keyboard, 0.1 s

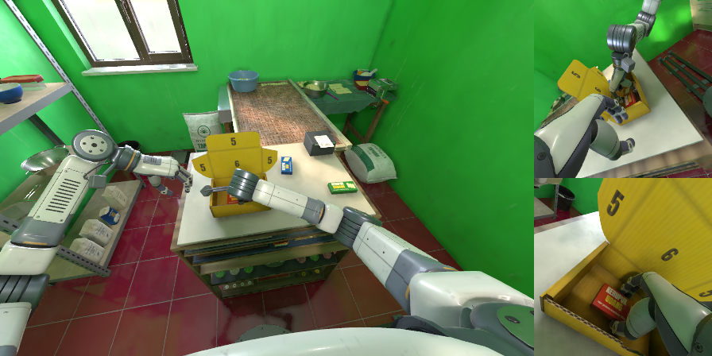R -98 540 419, 0 100 3, -18 -3 98, 44, tips 15 15 124, 23 75 125, 7 74 125, -10 42 56, -22 42 51. L -280 430 364, 10 99 3, -95 10 -30, 36, tips 15 -21 124, 23 -72 125, 6 -73 125, -10 -40 66, -21 -39 60. Base. Head -9 46. Camera 571, 0 72 70, 100 0 0

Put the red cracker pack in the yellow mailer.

R> x15 thumb 0 -4 1 index 1 3 1 middle 0 2 1 L> x1
